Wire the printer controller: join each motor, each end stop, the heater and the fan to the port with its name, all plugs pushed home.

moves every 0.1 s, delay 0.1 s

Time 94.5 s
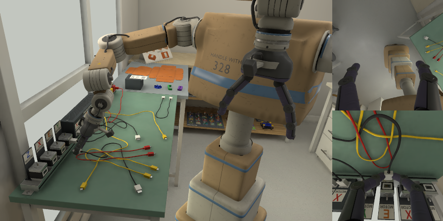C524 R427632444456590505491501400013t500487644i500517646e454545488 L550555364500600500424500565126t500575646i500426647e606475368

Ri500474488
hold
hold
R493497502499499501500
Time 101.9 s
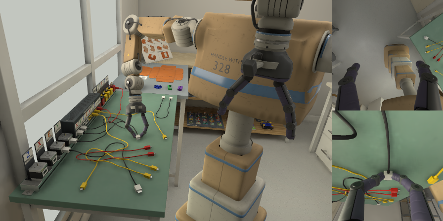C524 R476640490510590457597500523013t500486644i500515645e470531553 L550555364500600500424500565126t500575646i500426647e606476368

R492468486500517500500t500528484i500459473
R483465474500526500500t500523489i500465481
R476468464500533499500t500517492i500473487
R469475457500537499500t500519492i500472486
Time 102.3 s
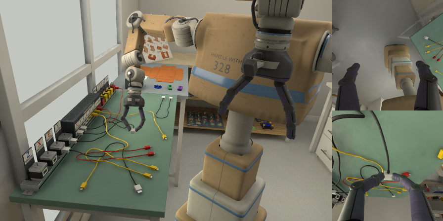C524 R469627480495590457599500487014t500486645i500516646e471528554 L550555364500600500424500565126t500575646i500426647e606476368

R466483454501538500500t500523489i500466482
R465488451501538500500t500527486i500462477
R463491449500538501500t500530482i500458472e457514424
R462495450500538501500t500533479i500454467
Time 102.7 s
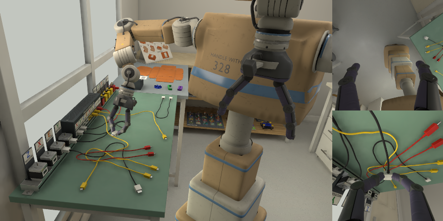C524 R454622459474590466578499437013t500486645i500516646e456536531 L550555364500600500424500565126t500575646i500426647e606476368

R461497451501539501500t500536476i500451462
R461503452501539500500
R461508454501538501500t500535477
R463515459501537501500
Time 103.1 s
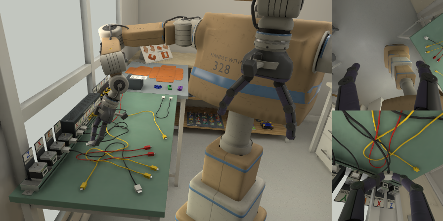C524 R437623438459590485534500406013t500487645i500516646e451538495 L550555364500600500424500565126t500575646i500426647e606476368

R467521466501535500500e517512426
R476520478500527500500e518508443
R484514488499517501500e515507463
R492508496499509501500
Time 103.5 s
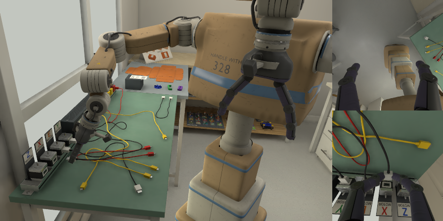C524 R426631427457590503494500400013t500487645i500516646e458542472 L550555364500600500424500565126t500575646i500426647e606475368

R499502501500503501500
Rt500533479i500452465
R501499501t500528484i500458473
Rt500523488i500465480
Rt500517492i500472487
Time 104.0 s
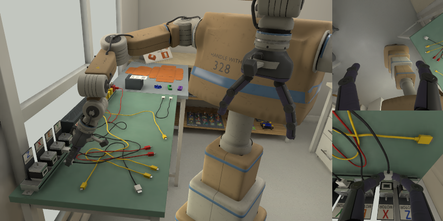C524 R425632427457590504491500400013t500486645i500516646e459543471 L550555364500600500424500565126t500575646i500426647e606475368

Rt500516493i500474488
hold
hold
R502499502
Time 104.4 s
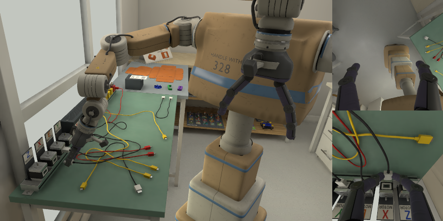C524 R425632427457590504491500400014t500486645i500516646e459543471 L550555364500600500424500565126t500575646i500426647e606475368

hold
R501498501
hold
hold
hold
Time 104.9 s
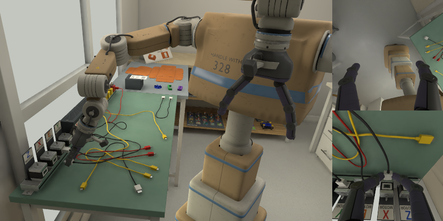C524 R425632427457590504491500400014t500486645i500516646e459543471 L550555364500600500424500565126t500575646i500426647e606475368

R494497502499500501500
R487495504498499503500
R485496504
R488497502
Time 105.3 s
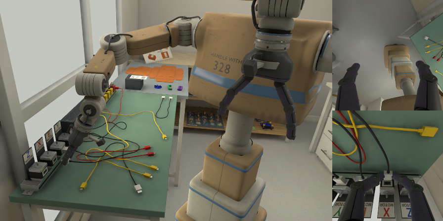C524 R420631428454589502492498400014t500486645i500516646e458542473 L550555364500600500424500565126t500575646i500426647e606475368

R493498502
R496498501
R498498501
R499498501
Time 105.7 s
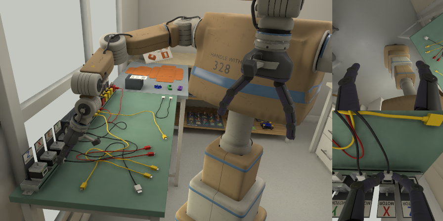C524 R417631428454589502492498400014t500486645i500516646e458542473 L550555364500600500424500565126t500575646i500426647e606475368

R499498501
R499498502
R498498502
R497499502t500519491i500471485
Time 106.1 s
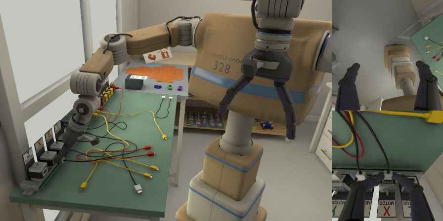C524 R416631429455589502492498400014t500486645i500516646e458542473 L550555364500600500424500565126t500575646i500426647e606475368

R496499503t500523488i500466481
R494499503t500527485i500461476
R492498503t500530483i500457472
R491498504t500532480i500454467
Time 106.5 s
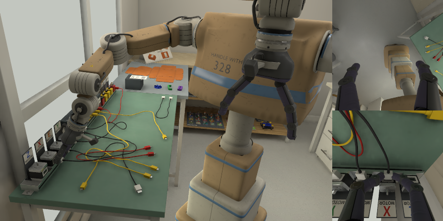C524 R415631429455589502493498400013t500486645i500516646e458542473 L550555364500600500424500565126t500575646i500426647e606475368

R490499504t500535476i500450461
R491499505t500535477
hold
R492498505
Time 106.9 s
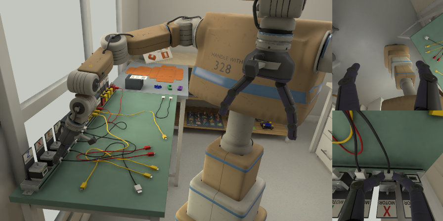C524 R414632429455589502493498400013t500487644i500516646e458542473 L551555364500600500424500565126t500575646i500426647e606475368

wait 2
R497498502500500501500t500519491i500470485
R501498501500500500500t500499500i500499500
R501498500t500498500i500502500
R501498500t500497500i500504500
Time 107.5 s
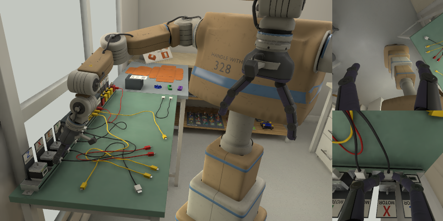C524 R414631429456590502493498400016t500485645i500517646e458542473 L550555364500600500424500565126t500575646i500426647e606475368

R503494500
R506490500500498500500
R511484500500491500500
R517480499500484500500t500498500
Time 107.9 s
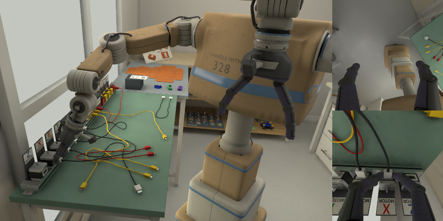C524 R415629428456590500496498400021t500483645i500520646e456540476 L550555364500600500424500565126t500575646i500426647e606475368

R525481500500475500500t500497500
R532484500500467500500t500497501i500501500e490487534
R536489499500464500500t500497501e492487533
R538492499501462500500
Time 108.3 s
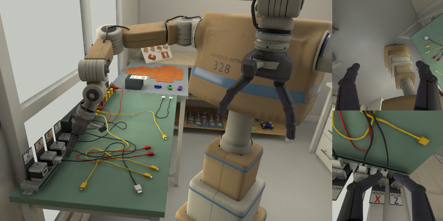C524 R426622428458589483536498407025t500480645i500521646e452534490 L550555364500600500424500565126t500575646i500426647e606475368

R539495498501462499500
R539496498500462499500
R538497498500462499500
R538499498500462500500
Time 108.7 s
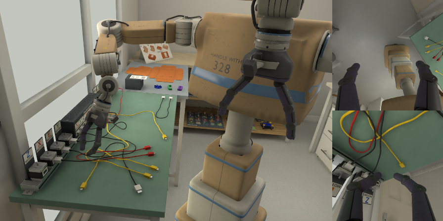C524 R443620427473590464579499439027t500478646i500521646e450533501 L550555364500600500424500565126t500575646i500426647e606475368

R538500497500462500500
R538500497500462500500
R537501497500462500500e500498499
R537503497500462500500
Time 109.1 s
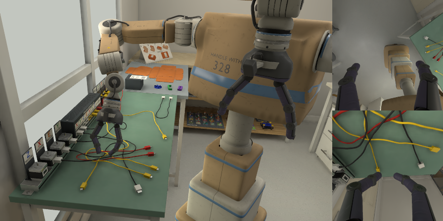C524 R459621427496590456600500491027t500478646i500521646e450533505 L550555364500600500424500565126t500575646i500426647e606475368

R536503497500462500500
R537504497500462500500
R537506497500462500500
R536508496500463500500
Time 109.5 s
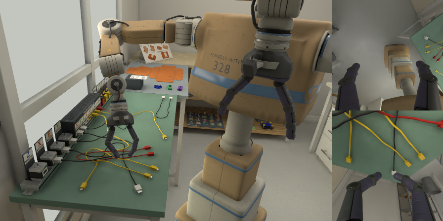C524 R475623426520590461589500546027t500478646i500521646e450533499 L550555364500600500424500565126t500575646i500426647e606475368

R534510496500464500500e503501466
R530512496500466500500
R521511498500475500500
R513509499500483500500
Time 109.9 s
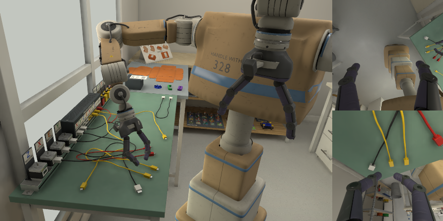C524 R489629425537590476555500583027t500478646i500521646e453535486 L550555364500600500424500565126t500575646i500426647e606475367

R506504500
R503500501500498500500
hold
hold
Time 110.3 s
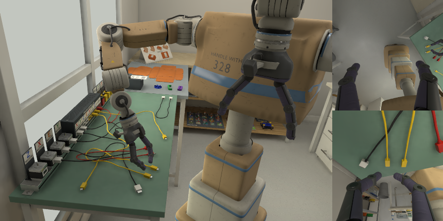C524 R491631425539590480546500589027t500478646i500521646e453535484 L550555364500600500424500565126t500575646i500426647e606475367

hold
hold
R500499499
hold
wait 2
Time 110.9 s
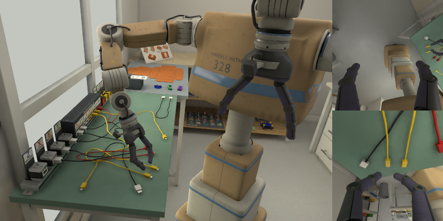C524 R491631425539590480546500589027t500478646i500521646e453535483 L550555364500600500424500565126t500575646i500426647e606475367

R500506501500498501500
R499514500500496501500
R500520500500496500500
R500522501500497500500
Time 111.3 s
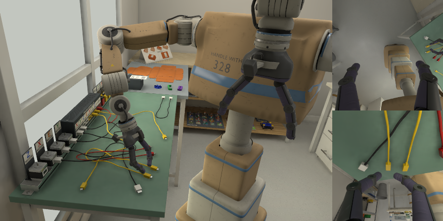C524 R490636425540590482542500591027t500478646i500521646e454539481 L550555364500600500424500565126t500575646i500426647e606475367

R500518501
R501510501t500504500i500496500
R501504500
Rt500504500
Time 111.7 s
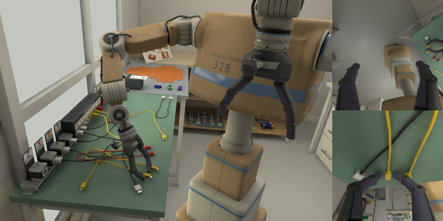C524 R490642424540590482541500591022t500480646i500519646e455542480 L550555364500600500424500565126t500575646i500426647e606475367

Rt500504500i500496500
R502501502t500504500
Rt500504500i500496500
Rt500505500i500496500
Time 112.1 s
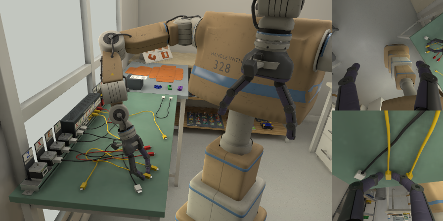C524 R490641424540590481541501591017t500483646i500516646e455542480 L550555364500600500424500565126t500575646i500426647e606475367

Rt500505500i500496500
Rt500505500i500496500
Rt500506499i500501500
Rt500515493i500480490
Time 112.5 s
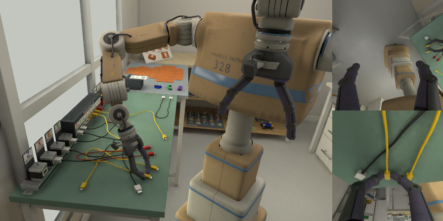C524 R490641424540590481541501591012t500485647i500513647e455542480 L550555364500600500424500565126t500575646i500426647e606475367

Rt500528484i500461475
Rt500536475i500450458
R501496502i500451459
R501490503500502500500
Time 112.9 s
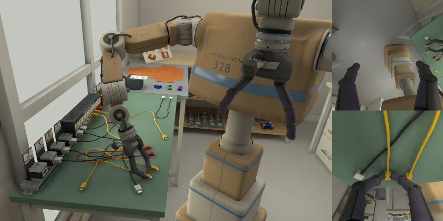C524 R490641425540590482541500591007t500489645i500512645e455542480 L550555364500600500424500565126t500575646i500426647e606475367

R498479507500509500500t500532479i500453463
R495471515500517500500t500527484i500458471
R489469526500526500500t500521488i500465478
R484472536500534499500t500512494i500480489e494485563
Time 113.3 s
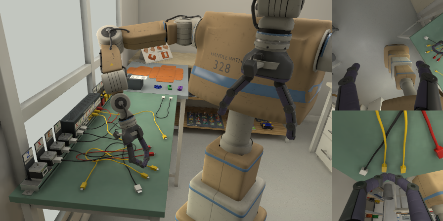C524 R487631431534590472562501578000t500494642i500504642e451537495 L550555364500600500424500565126t500575646i500426647e606475367

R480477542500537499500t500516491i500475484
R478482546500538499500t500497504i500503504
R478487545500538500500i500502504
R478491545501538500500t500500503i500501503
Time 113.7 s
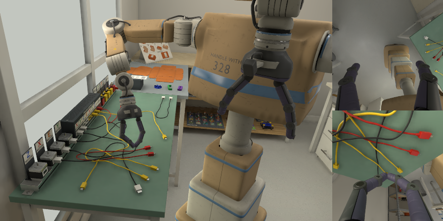C524 R476623449514590458594501533000t500491646i500506646e453533525 L550555364500600500424500565126t500575646i500426647e606476368

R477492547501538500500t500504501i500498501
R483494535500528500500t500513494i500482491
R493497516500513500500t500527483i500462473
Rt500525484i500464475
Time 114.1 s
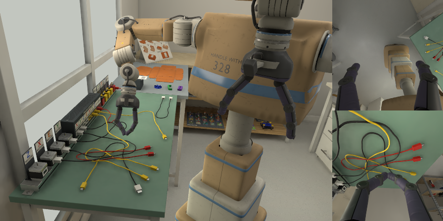C524 R467621463497590456600500493000t500495646i500505646e462532542 L550555364500600500424500565126t500575646i500426647e606476368

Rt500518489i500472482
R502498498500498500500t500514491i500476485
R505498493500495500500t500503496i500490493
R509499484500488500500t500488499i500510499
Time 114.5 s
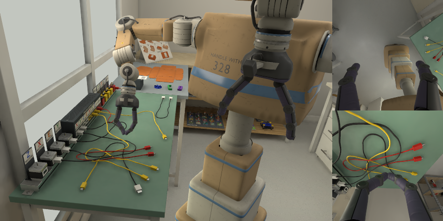C524 R468621461498590456600500496000t500493645i500504645e461532541 L550555364500600500424500565126t500575646i500426647e606476368

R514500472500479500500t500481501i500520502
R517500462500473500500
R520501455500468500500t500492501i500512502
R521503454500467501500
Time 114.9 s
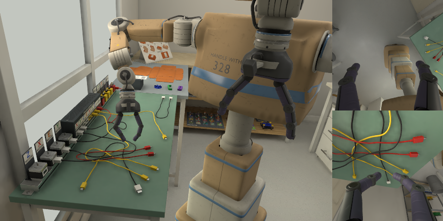C524 R475622446515590459594500533030t500476646i500522647e453533523 L550555364500600500424500565126t500575646i500426647e606476368

R522505455500467501500t500501500i500501500e487500435
R521507456500467500500
R518511460500469500500i500499499
R516514467500473500500t500501500
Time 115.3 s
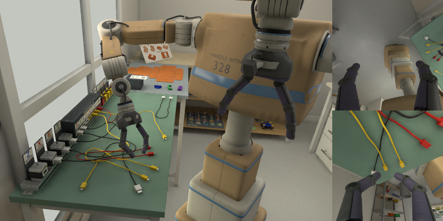C524 R485626428532590471568499573030t500476646i500523647e451534495 L550555364500600500424500565126t500575646i500426647e606475368

R511513478499481500500
R506509489499489500500
R503503497500495501500t500501500i500499500
R501499500500499501500
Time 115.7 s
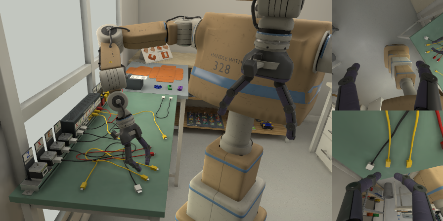C524 R488631422538590478552500586029t500477646i500522646e453537484 L550555364500600500424500565126t500575646i500426647e606475368

hold
hold
R501507501500502500500
R501515501500503500500
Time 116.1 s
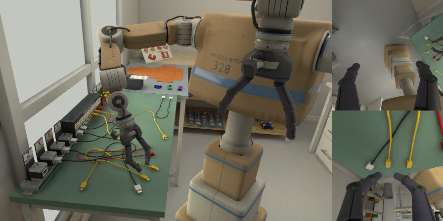C524 R488632422537590477553500585027t500478646i500522646e453537484 L550555364500600500424500565126t500575646i500426647e606475368

R502521501500503500500
R501522500500503500500
R501518500
R501511500t500504500i500496500
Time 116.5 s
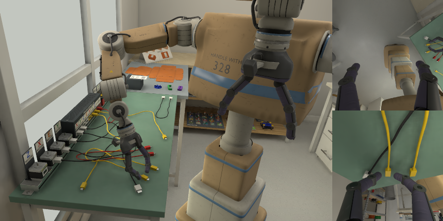C524 R488641422537590476556499583027t500478646i500522646e455543483 L550555364500600500424500565126t500575646i500426647e606475368

hold
Ri500496500
R502502502t500504500i500496500
Rt500504500i500496500
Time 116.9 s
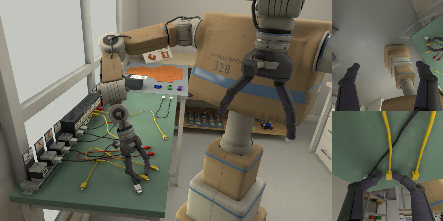C524 R488641422536590475556500583022t500480646i500518646e455544483 L550555364500600500424500565126t500575646i500426647e606475368

Rt500504500i500496500
Rt500505500i500496500
R503502503501500500500t500505500i500496500
R503502503t500505500i500496500
